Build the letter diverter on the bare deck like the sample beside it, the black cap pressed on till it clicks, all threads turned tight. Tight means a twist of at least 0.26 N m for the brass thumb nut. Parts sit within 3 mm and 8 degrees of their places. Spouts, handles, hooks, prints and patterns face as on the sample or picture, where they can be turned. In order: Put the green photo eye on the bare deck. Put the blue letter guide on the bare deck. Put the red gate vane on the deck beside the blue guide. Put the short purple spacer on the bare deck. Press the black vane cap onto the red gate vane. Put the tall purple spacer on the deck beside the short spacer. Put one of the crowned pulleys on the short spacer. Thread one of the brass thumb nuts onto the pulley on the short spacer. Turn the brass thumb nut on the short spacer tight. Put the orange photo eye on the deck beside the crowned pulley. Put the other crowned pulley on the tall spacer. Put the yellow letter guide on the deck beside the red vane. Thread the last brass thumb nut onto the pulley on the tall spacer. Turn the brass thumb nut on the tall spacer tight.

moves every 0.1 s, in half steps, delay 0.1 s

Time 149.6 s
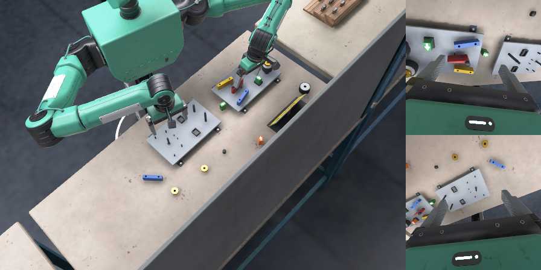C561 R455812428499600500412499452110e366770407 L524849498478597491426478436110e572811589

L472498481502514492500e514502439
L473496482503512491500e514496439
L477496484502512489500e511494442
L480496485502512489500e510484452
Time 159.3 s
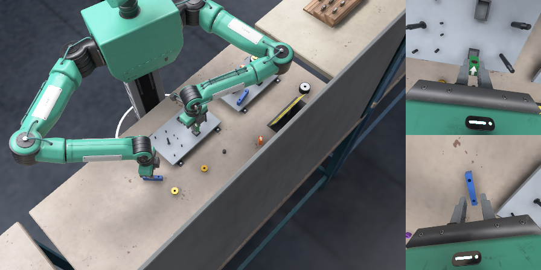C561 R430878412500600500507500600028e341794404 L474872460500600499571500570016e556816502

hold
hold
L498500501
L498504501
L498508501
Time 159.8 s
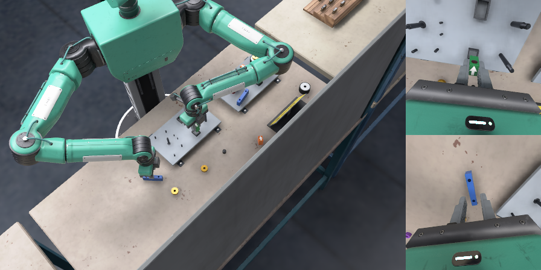C561 R430878412500600500507500600028e341794404 L474873460500600500571500570016e556816502

L498510504
L498510504499500503500
L498510501
L498510501
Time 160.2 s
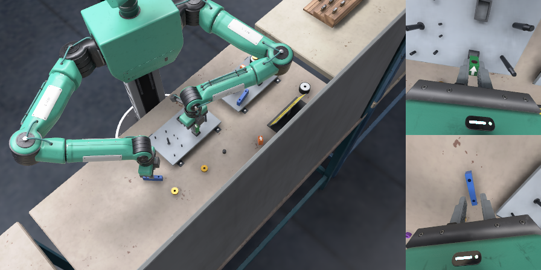C561 R430878412500600500507500600028e341794404 L474875460499600499571501570016e556818503

L499510503
L499510503
L499510503
L501510502
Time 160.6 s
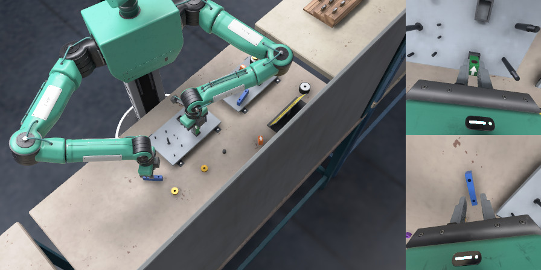C561 R430878412500600500507500600028e341794404 L473877460499600499571501570016e556820503

L501510502
L501512502
L500516500
L500516500
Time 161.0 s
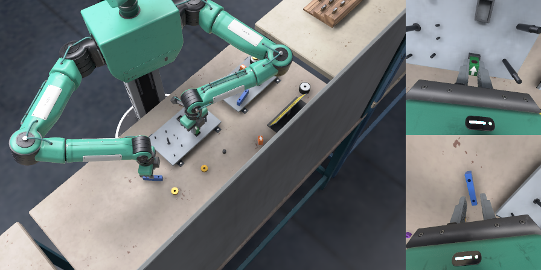C561 R430878412500600500507500600028e341794404 L473879460499600499571501570016e556821503

L501516502
L501516502
hold
hold
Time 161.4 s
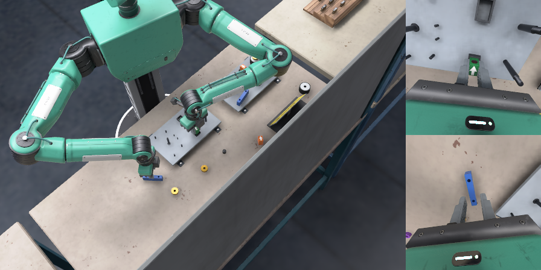C561 R430878413500600500507500600028e341794404 L473880460499600499571501570016e556821503

R497514499 L501508502
R492530498 L501502502501498502510
R492540498 L501500502
R496540501 L499498503500500500500
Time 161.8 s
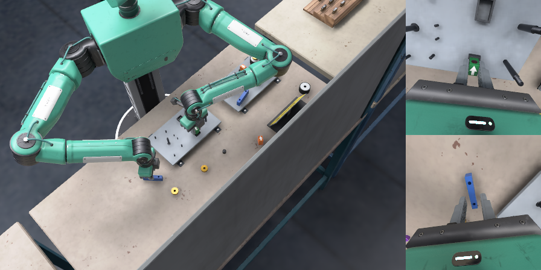C561 R428884412500600500507500600028e341797404 L474880459499600500571501571026e556821503

R497534502 L498496504
R497524502
R499514503
hold
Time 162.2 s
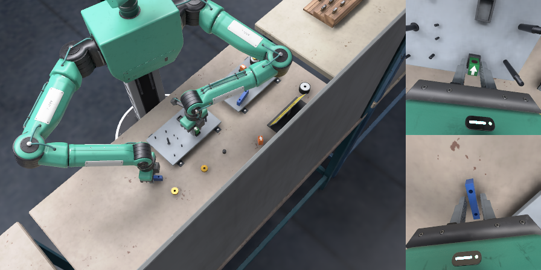C561 R428890412500600500507500600028e341801404 L473880460499600500571501571026e556821503

hold
R499498503500500500472
hold
hold
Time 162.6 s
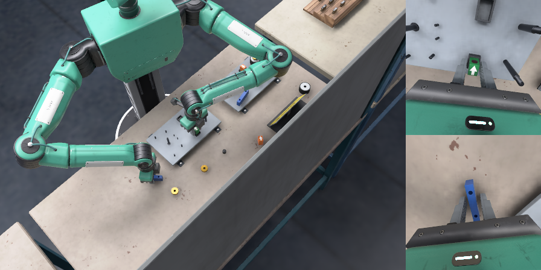C561 R428890412500600500507500600013e342801404 L473880460499600500571501571026e556821503

hold
hold
hold
R502474503 L501474502
R505448507497496499500e501472502 L506450501500498500500
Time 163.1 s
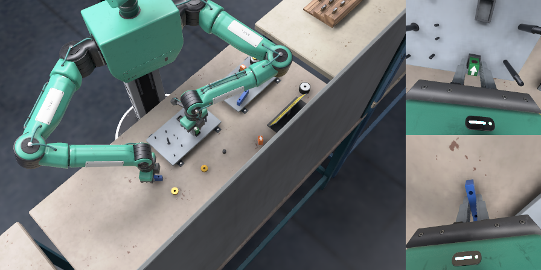C561 R428886412500600500507500600012e341800404 L474876459499600500571501571026e556820503

R513432518497484499500e510462500 L519440504500490500500
R524428532500468500500 L537442504500478500505
R540434543500452500500 L550458502500458500500
R549446553500442500500 L559474501500440500500
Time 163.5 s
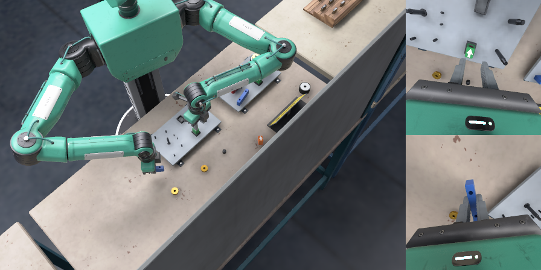C561 R433873418501600500484501599012e345792403 L481866460499600500557501582031e560813508

R554466560500438500500 L569486501500432500500
R554486560500438500500e572492491 L574490502500432500500
R554500560500436500500e579496494 L578492500500430500500
R552510557500438500500e574504495 L578492500499430498500e528490558
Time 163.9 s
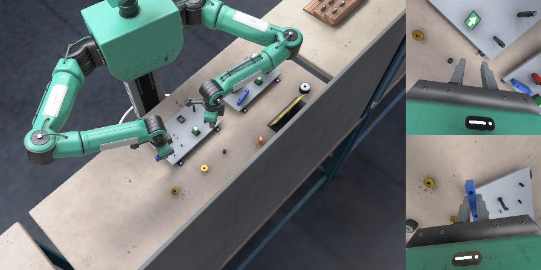C561 R447870432501600500435500576012e360789402 L499864459499600499501501600031e567813520

R541516545500446500500e561512497 L576492501499432498500e523488554
R530518536499454498500e548514499 L575492499500432500500
R519522524501474497500 L573494500500432500500
R510524515502492499500 L574494502500432500500
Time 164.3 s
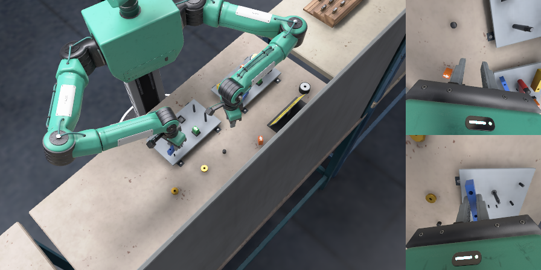C561 R453874438501600500417501556012e371792401 L514863459499600499456501590031e572811532

R503516508 L576496501500432500500
L575498499499432498500
L575498499499430498500
L573498500500432500500e505494528
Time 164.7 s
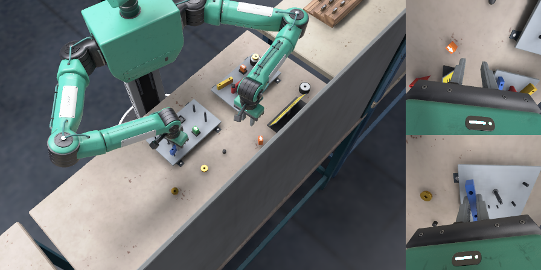C561 R454876439501600501417501555012e372793401 L531862459500600498417501555031e574811542

L576498501500432500500e505492528
L575498499500430500500
L572502499500432500500
L575506499500432500500
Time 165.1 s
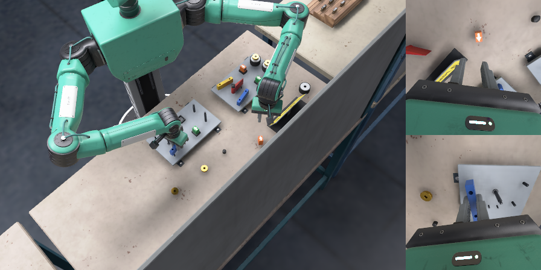C561 R454876439501600501417501556012e372793401 L549863459500600499400500505031e575810549

L573508500500432500500
L573510500499432498500
L575514499499432498500e501498504
L578518500500432500500
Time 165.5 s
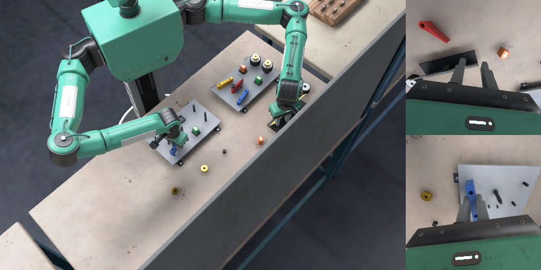C561 R454876439501600501417501556012e372793401 L566866459500600499411500454031e575811552

L575520499500432500500
L572520499500432500500
L570520500500432500500
L563520500502434499500
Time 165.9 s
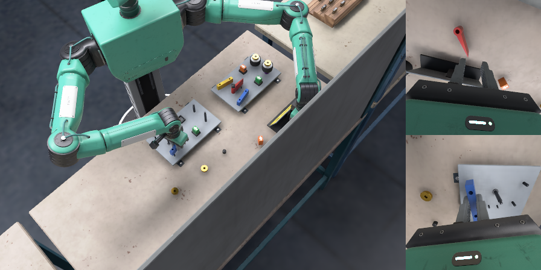C561 R454876439501600501417501556012e372793401 L585871459500600500452500412031e575813552

L553516500502438499500
L539514500499448498500
L530518501499470498500e499500491
L524522500e498502487
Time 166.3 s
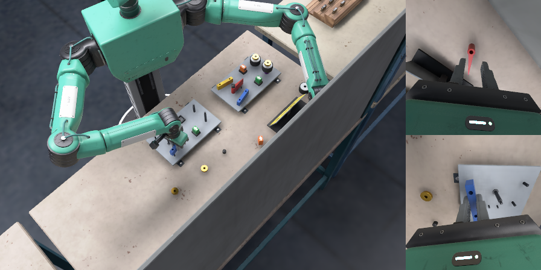C561 R454876439501600501417501556012e372793401 L594876459500600500482500402031e575814550

L513512501
hold
hold
hold
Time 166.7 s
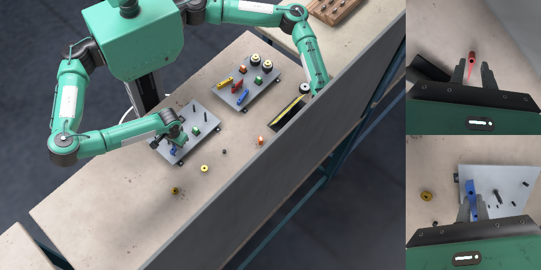C561 R454876439501600501417500556012e372793401 L595877459500600500481500402031e575814549

hold
L497498499
L494496499
L494496499
hold
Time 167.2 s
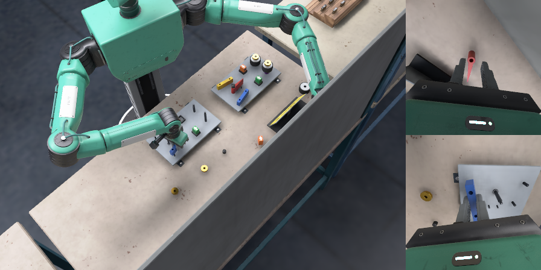C561 R454876439501600501417500556012e372793401 L595877458500600500481500402031e575814549

hold
R497500499
R497504499500498500500
R499506498
R499508498
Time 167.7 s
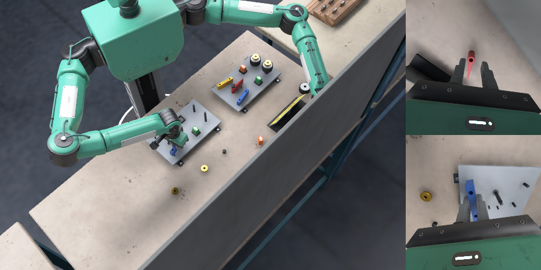C561 R454877439501600501416500555012e372794401 L595877458500600500481500402031e575814549

R500508500498500501500
R498508501
R498508501500500500500
R497510499
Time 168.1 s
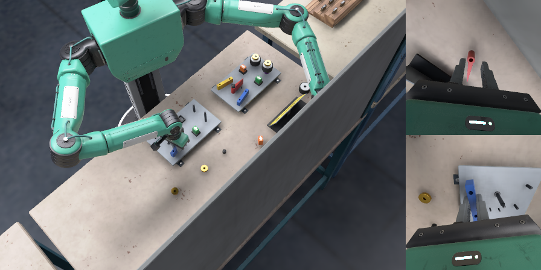C561 R454879439500600500416500555012e373795401 L595877458500600500481500402031e575814549

R497510499
R498510501
R498512501
R497512499
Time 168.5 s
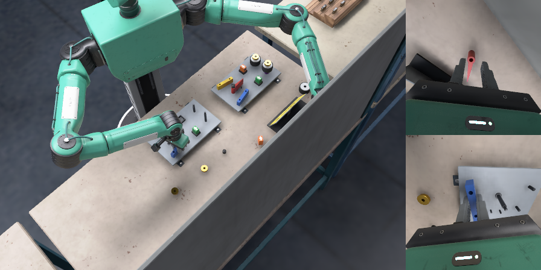C561 R454881439500600500416500555012e374796401 L595877458500600500481500402031e575814549

R496514501
R497514502
R497514499
R497514499
